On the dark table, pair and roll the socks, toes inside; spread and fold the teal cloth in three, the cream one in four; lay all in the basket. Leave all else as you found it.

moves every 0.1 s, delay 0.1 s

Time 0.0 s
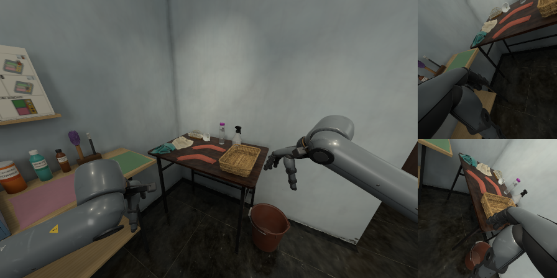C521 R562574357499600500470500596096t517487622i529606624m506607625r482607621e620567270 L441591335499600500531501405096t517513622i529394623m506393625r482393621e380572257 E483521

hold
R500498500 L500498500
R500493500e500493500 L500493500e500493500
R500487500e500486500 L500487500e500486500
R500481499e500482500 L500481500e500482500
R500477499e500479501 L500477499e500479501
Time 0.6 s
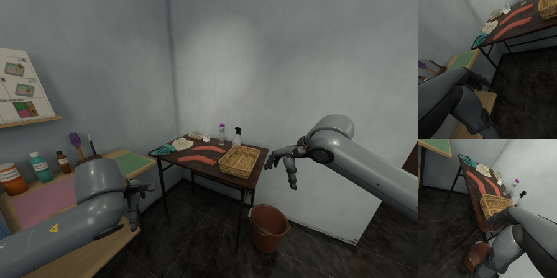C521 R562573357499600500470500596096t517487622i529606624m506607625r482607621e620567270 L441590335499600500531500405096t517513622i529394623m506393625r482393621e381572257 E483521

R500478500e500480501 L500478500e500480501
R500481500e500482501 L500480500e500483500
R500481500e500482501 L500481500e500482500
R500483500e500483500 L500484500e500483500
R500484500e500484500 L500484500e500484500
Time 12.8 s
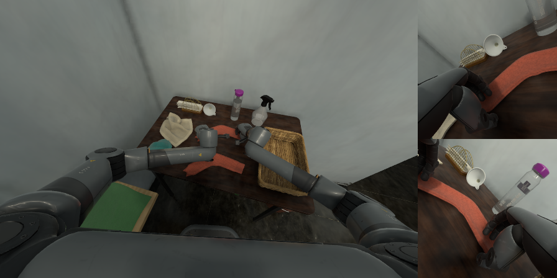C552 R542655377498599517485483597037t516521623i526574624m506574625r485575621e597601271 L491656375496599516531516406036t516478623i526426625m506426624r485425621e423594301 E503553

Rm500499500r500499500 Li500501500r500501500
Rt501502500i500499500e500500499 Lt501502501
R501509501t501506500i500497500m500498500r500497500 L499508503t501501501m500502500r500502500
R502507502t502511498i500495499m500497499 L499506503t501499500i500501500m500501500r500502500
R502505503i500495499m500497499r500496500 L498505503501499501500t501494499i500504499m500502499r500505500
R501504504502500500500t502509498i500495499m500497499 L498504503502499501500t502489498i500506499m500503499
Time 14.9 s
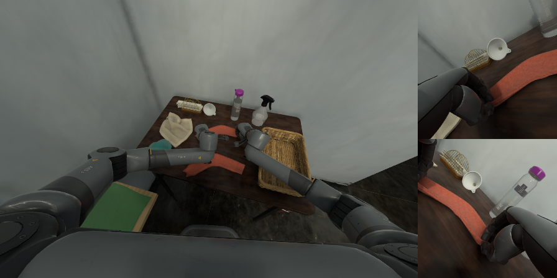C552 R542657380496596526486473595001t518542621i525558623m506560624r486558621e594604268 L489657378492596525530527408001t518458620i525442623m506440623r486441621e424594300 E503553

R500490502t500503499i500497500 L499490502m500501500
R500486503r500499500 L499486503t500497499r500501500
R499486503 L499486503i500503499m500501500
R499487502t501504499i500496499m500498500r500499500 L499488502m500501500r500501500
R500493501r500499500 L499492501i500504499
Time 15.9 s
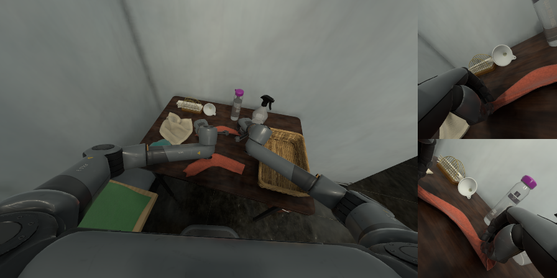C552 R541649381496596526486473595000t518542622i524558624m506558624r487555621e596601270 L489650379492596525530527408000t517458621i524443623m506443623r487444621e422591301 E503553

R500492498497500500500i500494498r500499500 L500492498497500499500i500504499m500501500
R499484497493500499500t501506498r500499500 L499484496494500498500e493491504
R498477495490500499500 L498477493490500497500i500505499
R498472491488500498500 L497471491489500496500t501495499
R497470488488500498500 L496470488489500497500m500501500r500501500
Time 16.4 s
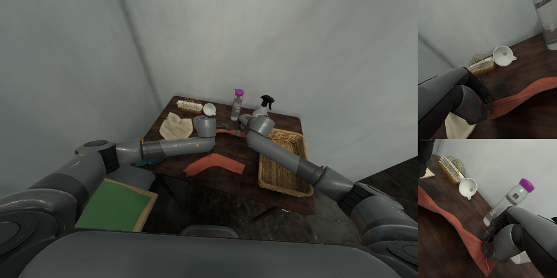C553 R541641378497599515486485598000t517542622i524557624m506557624r487554621e599596273 L488641377496599514531515406000t517458621i524443624m506443623r487445621e419588302 E503553

R495474483492499499500 L496474483492500498500
R494481479e510490498 L495481478t501494498i500506498m500502500r500502500
R492487474501499500500e511497489 L494487474502499501500e485498494
R491492471505499501500e510504481 L493493470505499502500e486500492
R491495470507500501500 L493495469507499503500
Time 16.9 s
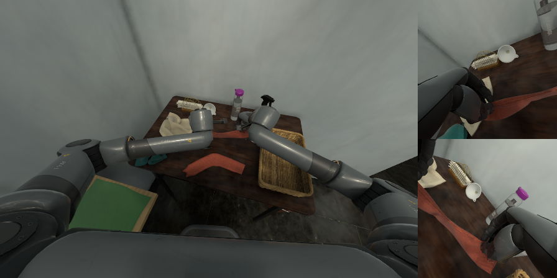C553 R538630367499600508484492598000t517542622i524557624m506557624r487553621e604590274 L486630365497600508532509406000t517458622i524443624m506444623r487447621e412585301 E503553

R491495470508500501500 L493495469507499503500
R491496470508499501500 L492496469507499503500
R491496470507499502500 L492496469507499503500
R492498472507499502500 L494498471507499503500e493503492
R493501476507499501500 L495502475506499502500e495503493
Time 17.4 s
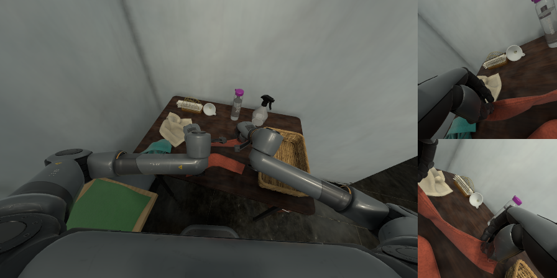C552 R533627351496597523484477596000t517542622i524557624m506557624r487553621e608594260 L482628348492597522533523408000t517458622i524443624m506444623r487447621e406588295 E503553

R494507482506499501500 L496507481505499502500e497505494
R496513487505499501500 L497513487505499502500e500506495
R498517491504500501500 L499518491504499502500
R500521492 L500521492
R500521489501500500500 L501521489501500501500
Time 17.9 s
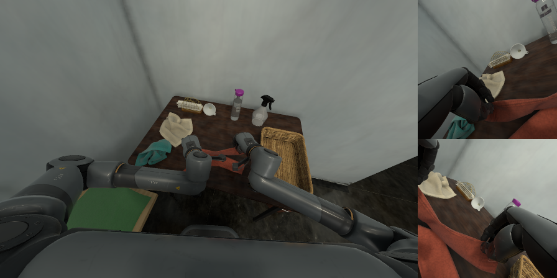C552 R531633343494594532483467593000t517542622i524557624m506557624r487553621e608598248 L480634340488594531533533411000t517458622i524443624m506444624r487447621e404590291 E503553

R501520485501500500500 L501520485
R501520482e500502481 L501519483
R501520481e501500481 L501520481
R501519481e500500482 L501519481
R501518481 L501518481
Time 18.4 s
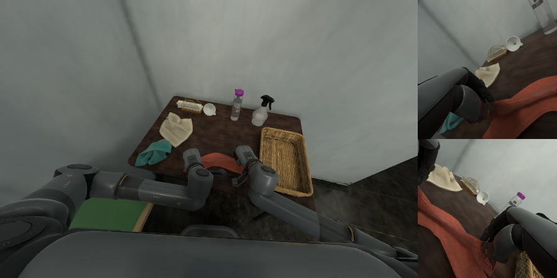C552 R531645334494594533483466593000t517542622i524557624m506557624r487553621e607601239 L481645331488594532532534412000t517458622i524443624m506444624r487447621e406596287 E503553

R501515484 L501515484
R501511487 L501511486
R501508490 L500508490
R500505493499500500500 L500505494499500499500e500501500
R500502496498500500500t501504499i500496499r500501500 L500503496498500499500t500496499i500505499r500499500
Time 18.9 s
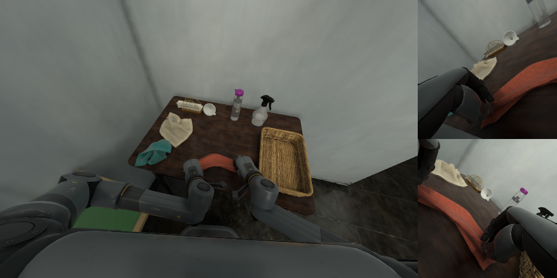C552 R532652326494594533483467593000t517542622i524557624m506557624r487553621e607601230 L481652323489594531533533412000t517458622i524443624m506444624r487447621e407600284 E503553

R500501499497500500500t500498501i500499500m500501500r500504500 L500501498497500499500t500502501i500501500m500498501r500496500
R500500499496500499500t500491502i500504501m500504501r499508500 L500500499497500499500t500509502i500496501m500495501r499492500
R500500497496500499500t500492502i500503501m500503501r500505500 L500499497496500499500t500507502i500498501m500497501r500495500
R500500493496500499500t500490501i501506500m500505500r499506500 L500499493496500498500t500510501i501494500m500494500r499493500
R500499489495500499500t500497500i500501500m500501500r500501500 L500499490496500498500t500503500i500499500m500499500r500498500
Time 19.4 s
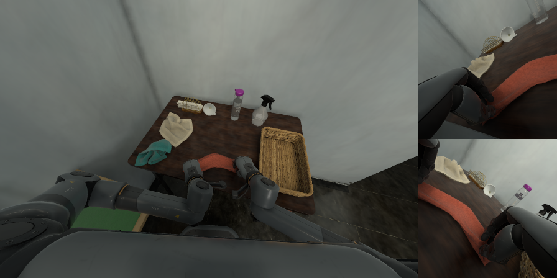C553 R532652324495596527483472595009t517534624i525560625m506560625r486560621e608600232 L481652321490596526533528410008t517465624i525440625m506441625r486441621e406599283 E503553

R501499486495500499500t500495500i500504500m500505500r500505500 L501499486495500498500t500506500i500495500m500495500r500495500
R501498484495500499500t500499500i500501500m500502500r500502500 L501498484495500498500t500501500i500499500m500499500r500499500
R501493484494500499500t500495500i500505500m500505500r500505500 L500493484494500498500t500505500i501495500m500495500r500495500e497499497
R501487486493500499500t500499500i500502500m500501500r500501500 L500487487494500499500t500501500i500499500m500499500r500499500e496497499
R501481490493500499500t500494500i501506500m500505500r500505500 L500480491494500498500t500506500i501494500m500494500r499494500e496496500
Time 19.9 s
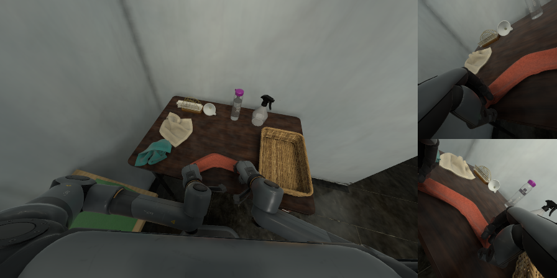C552 R532649315497599516482484597021t517528624i525566625m506566624r486566621e611596231 L482649313494599515534516407020t517472624i525435625m506435624r486435621e403599280 E503553

R500475494494500499500t500498500i500501500m500501500r500501500e508490512 L500476493494500498500t500501500i500499500m500499500r500499500e496496501
R500475496495500499500t500494500i500505500m500505500r500505500e506494511 L500476495495500498500t500506500i501494500m500494500r499494500e497496502
R499478498496500499500e487516489 L499479497496500499500m500496500
R500487499497500499500t500497500e479523479 L500487498
Re488512488 L500495499499500500500i500499500r500499500
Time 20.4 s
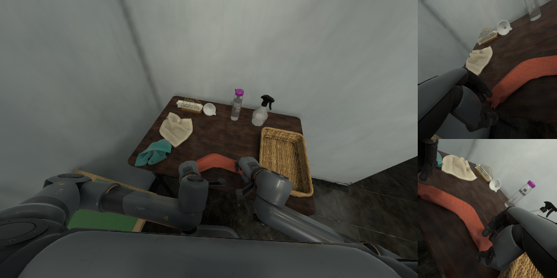C553 R532638313498600507482492598032t517523624i526571625m506571624r485571621e610597231 L482638310497600507535508407032t517477624i526429625m506429624r485429621e402598281 E503553

Rr500501500
hold
hold
hold
R498500500500498500500 L498498504500502500500
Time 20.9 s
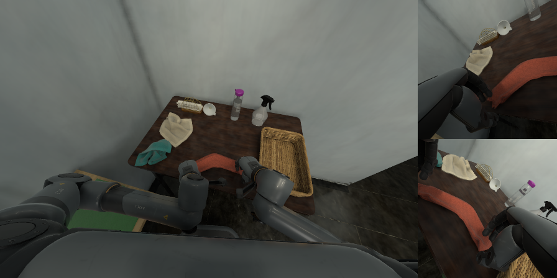C553 R532638313499600507482493598033t517522624i526571625m506571624r485572621e607600228 L482638310497600506535507406033t517478624i526428625m506428624r485428621e402598281 E503553

R495501501500495500500 L495495511500504500500
R491501502499492500500 L491491520500506499500
R488502502498489499500t500499500i500501500m500501500 L487487528500509499500t500501500i500499500m500499500r500499500
R485502502498485499500 L484484534500511500500
R483503503498483499500m500501500r500501500 L482482538499512500500m500499500e474462501
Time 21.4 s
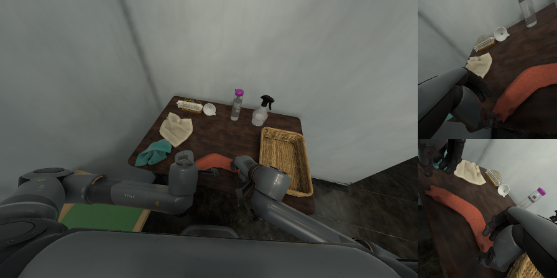C552 R528638313499600505468495595034t517522623i526572625m506572624r485572621e608600233 L477633320499600506524506403034t517478624i526428625m506428625r485428621e395590282 E503553

R482503503498483499500 L482482540499513500500t500501500e475459499
R482503503498483500500t500499500i500501500 L482482540500513500500t500501500i500499500m500499500r500499500e479461497
R482502503498482500500 L481482539500513500500t500501500
R482503503498482499500m500501500r500501500 L481482539499513499500t500501500i500499500m500499500r500499500
R482502503498483498500 L482485540499513499500t500501500
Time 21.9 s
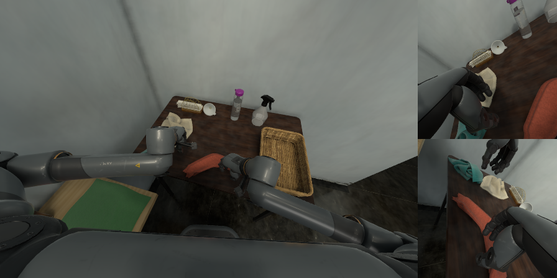C552 R517640315500600500435500576036t517521623i526573625m506573624r485573621e609598249 L466622344500600504497504400036t517480624i526427625m506427625r485426621e382566280 E503553

R482502503498483498500t500499500 L482489540500513500500t500501500i500499500m500499500r500499500
R482503503498483499500 L482493540500513500500t500501500
R482503503498483499500i500501500m500501500 L482496539499513500500t500501500i500499500m500499500r500499500
R482502503499483498500 L482499539499513500500t500501500
R482502503499483498500t500499500r500501500 L482500540500513500500t500501500i500499500m500499500r500499500e504491509
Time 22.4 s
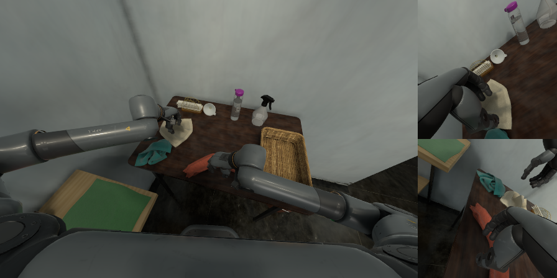C552 R508641317504600498416504554037t517520623i526574625m506574625r485574621e606596261 L456619364500600502474502403038t517481624i526425625m506425625r485425621e381559281 E503553

R481503503499483499500 L482501539500512500500t500501500
R482503503499483498500 L482501539500512500500t500501500m500499500r500499500
R482503502499483498500 L483501539499513500500t500501500
R482502503499483498500t500499500i500501500m500501500r500501500 L484501537499512501500t500501500i500499500
R482503503499483498500 L486501531500511501500
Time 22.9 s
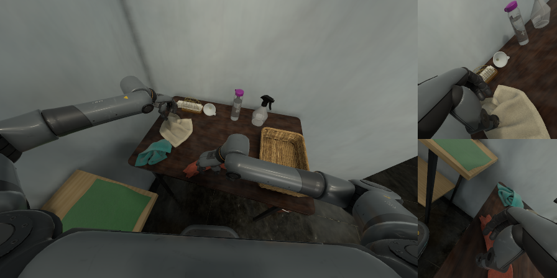C552 R498643318509600498403509524039t517519623i526574625m506574625r485575621e599595276 L446619386500600500452500412041t517482624i526425625m506424625r485424621e385556289 E503553

R482503503500483498500t500499500 L489501523500508500500
R481502502500483498500 L494499512501504500500
R481502502500483498500t500499500i500501500m500501500 L498499503
R482502502500483498500
R482502502500483498500r500501500 L500500500500500500500
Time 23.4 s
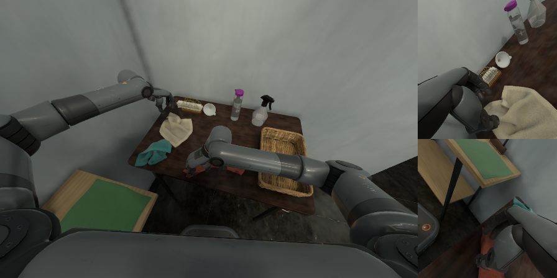C552 R487645320513599501401513490041t517518623i526575625m506576625r485575621e588592289 L442619394500600500444500417041t517482624i526424625m506424625r485424621e390557295 E503553

R482503502501483498500
R482503502501483498500t500499500
R483503502501484498500
R485505502501485498500 L500500499
R489508502500489499500
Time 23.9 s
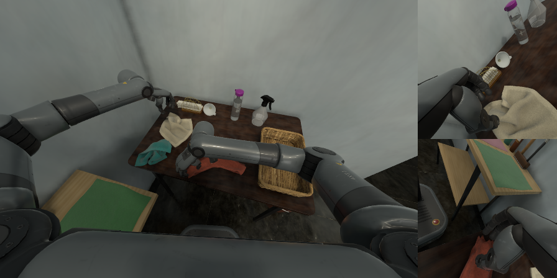C552 R477647321516598508411518457042t516517623i526576625m506576625r485576621e572589299 L442619394500600500444500417041t517482624i526424625m506424625r485424621e390557295 E503553

R493510502500493499500
R497513501501496499500
R499515500
R501514500
R501510500t500501500
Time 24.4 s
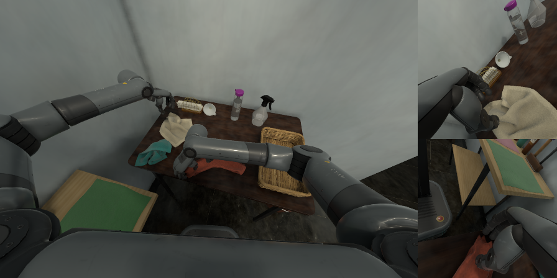C552 R475654322517598510415520451042t516517623i526576625m506576625r485576621e568590300 L442620394500600500444500417041t517482624i526424625m506424625r485424621e390557295 E503553

R501506500
Rt500503500i500498500m500497500r500497500
R502502501501500498500t501504500i500498500m500498500r501494500
R503502502501500497500t501509499i500495499m500497499r501494500
R503502502502500497500t501513498i499491499m500496499r500495500
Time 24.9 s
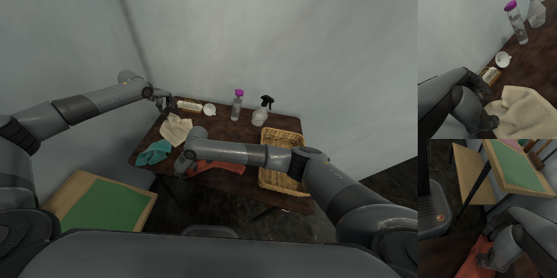C552 R475655322518598510415521451037t517521623i526574625m506574625r485572621e567591299 L442619394500600500444500417041t517482624i526424625m506424625r485424621e390557295 E503553

R503502501502500497500t501511498r500497500
R503501501502500497500t500508498i500494499m500496499r500497500
R503500501502500496500t500506499i500496500m500496500r500496500
R502500501502500496500i500496499m500496500r500496500
R502500502502500497500t500503500i500497500r500497500
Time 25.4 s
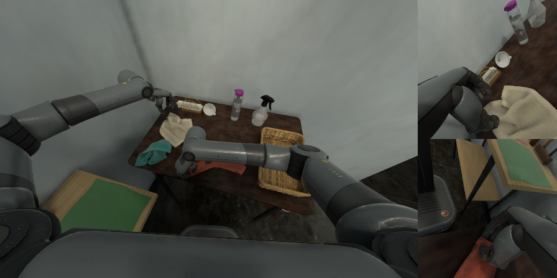C552 R477656323525596514417528452014t518535621i525563623m506567623r486565621e566589300 L442620394500600500444500417041t517482624i526424625m506424625r485424621e390557295 E503553

R502500501502500497500t500503500i500497500m500497500r500497500
R503500501502500497500t500503499i500497500m500497500r500497500
R502501501502500497500t500504499i500497499m500497500r500497500
R502501501502500497500i500497500m500497500r500497500
R502500501501500497500
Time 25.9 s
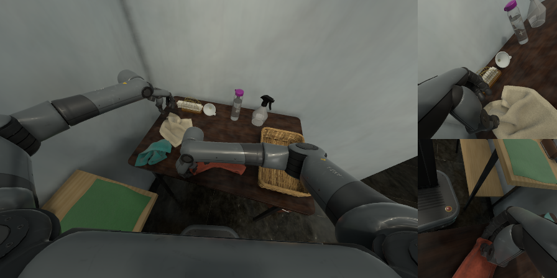C552 R478656324530594517419535453005t518540620i525559623m506563623r486561621e565588301 L442619394500600500444500417041t517482624i526424625m506424625r485424621e390557295 E503553

R502500501501500498500t500502500i500498500m500498500r500498500
R501500500501500499500t500503500i500497499m500498500r500498500
R501500500m500498500r500498500
R502497501499500501500t500503499i500497499m500498500r500498500
R503494502498500504500t501504499i500496499m500498500r500498500
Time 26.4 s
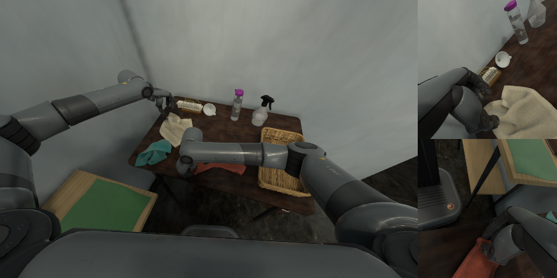C552 R479656324532593518419537454002t517541621i525558623m506560623r486558621e565588301 L442620394500600500444500417041t517482624i526424625m506424625r485424621e390557295 E503553

R505489502495500508500r500498500
R506485504493500511500
R506485504494500511500t500504499m500498500r500499500
R506487503495501510500i500495499r500499500
R503492501496500506500
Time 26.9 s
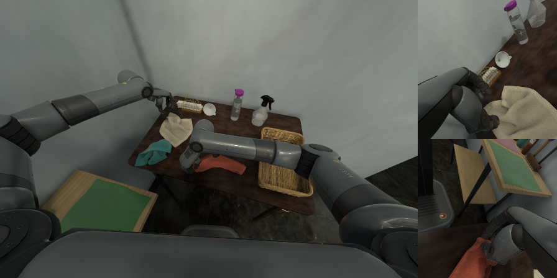C552 R481649325515598509415518451000t517541621i525558623m506558624r487556621e572588300 L442620394500600500444500417041t517482624i526424625m506424625r485424621e390557295 E503553

Rt501505499r500499500
R499500500500500500500i500494498m500498499r500498500
Rt501506498
hold
hold
R502500501499500502500
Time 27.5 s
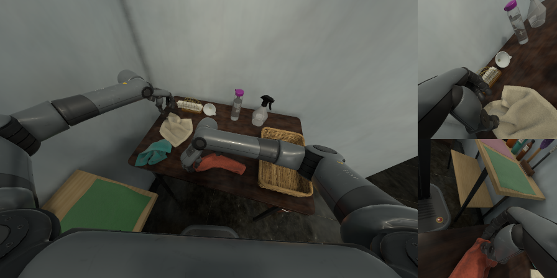C552 R482648325512599507414514451000t517542621i524558624m506557623r487554621e575588299 L442620394500600500444500417041t517482624i526424625m506424625r485424621e390557295 E503553

R504499502498500504500
R507498504496501507500
R510498505493501511500
R512499506492500514500
R513501507492500514500
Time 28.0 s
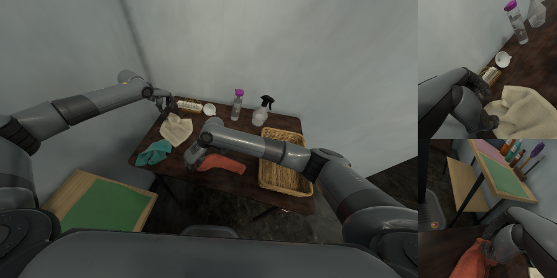C552 R484647327501600501413501451000t517542621i524558624m506557623r487553621e579590296 L442620394500600500444500417041t517482624i526424625m506424625r485424621e390557295 E503553

R513504507492501513500
R512506507493501512500
R510508506495500510500
R509508505496500508500
R507506504
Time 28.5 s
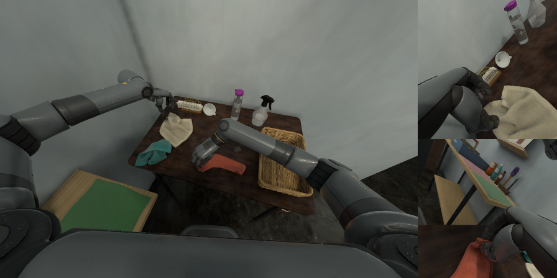C552 R490650330477596488416474453000t518542621i524558624m506557623r487553621e582594290 L442620394500600500444500417041t517482624i526424625m506424625r485424621e390557295 E503553

R506504503t500505499
R504502502501500498500t500501500i500496499m500499500r500502500
R503501501502500496500t500495501i500501500m500503501r499506500
R502500501503500494500t500488502i501506501m500507501r499508499
R502500501503500494500t500491502i500504501m500504501r499506500
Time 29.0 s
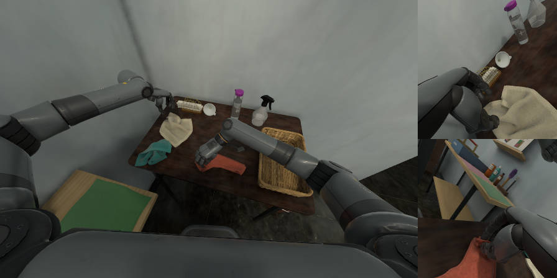C552 R493652332476596487416473453001t517540622i524558624m506558624r487556621e583595290 L442620394500600500444500417041t517482624i526424625m506424625r485424621e390557295 E503553

R502499501503500495500t500489501i501508500m500507500r499509500
R502499502503500495500t500497500i500502500m500502500r500504500
R503499502503500494500t500493500i501507500m500506500r499507500e503492506
R503500502504500492500t500498500i500502500m500502500r500502500
R503500501505500491500t500494500i501506500m500506500r499506500
